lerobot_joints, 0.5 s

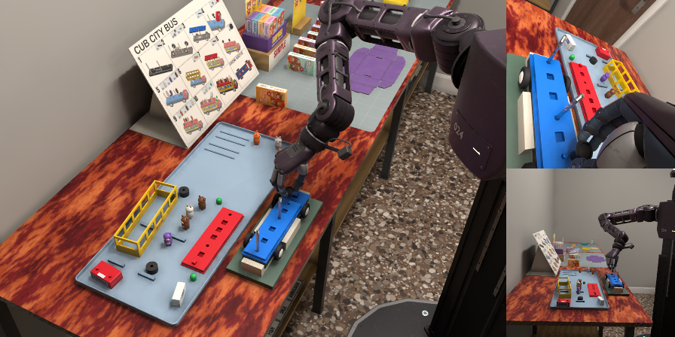R joints 67 68 -104 135 18 -64 85, 387 -196 97, 0 0 -100, 100 5 0, 15, tips 13 25 105, 21 53 106, 5 53 106, -8 35 50, -18 34 45. Torso joints 702. Base. Camera 717 696 987, -20 -73 -66, -97 26 0
{"j1.pos": 66.5, "j2.pos": 68.3, "j3.pos": -104.1, "j4.pos": 134.7, "j5.pos": 17.9, "j6.pos": -63.6, "j7.pos": 85.2, "grip.pos": 19, "thumb_x.pos": 12.8, "thumb_y.pos": 24.6, "thumb_z.pos": 104.5, "index_x.pos": 20.6, "index_y.pos": 52.5, "index_z.pos": 105.6, "middle_x.pos": 4.7, "middle_y.pos": 52.9, "middle_z.pos": 105.6, "ring_x.pos": -8.1, "ring_y.pos": 35.3, "ring_z.pos": 49.8, "little_x.pos": -17.9, "little_y.pos": 33.8, "little_z.pos": 45.0, "t1.pos": 702.2, "forward.pos": 0.0, "left.pos": 0.0, "turn_left.pos": 0.0}

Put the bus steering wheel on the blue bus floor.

{"j1.pos": 65.4, "j2.pos": 66.7, "j3.pos": -104.1, "j4.pos": 134.0, "j5.pos": 16.8, "j6.pos": -64.3, "j7.pos": 86.5, "grip.pos": 1, "thumb_x.pos": 13.8, "thumb_y.pos": 31.8, "thumb_z.pos": 103.1, "index_x.pos": 19.6, "index_y.pos": 47.4, "index_z.pos": 104.1, "middle_x.pos": 4.7, "middle_y.pos": 50.3, "middle_z.pos": 104.7, "ring_x.pos": -8.2, "ring_y.pos": 34.9, "ring_z.pos": 50.1, "little_x.pos": -17.6, "little_y.pos": 33.8, "little_z.pos": 45.3, "t1.pos": 702.2, "forward.pos": 0.0, "left.pos": 0.0, "turn_left.pos": 0.0}
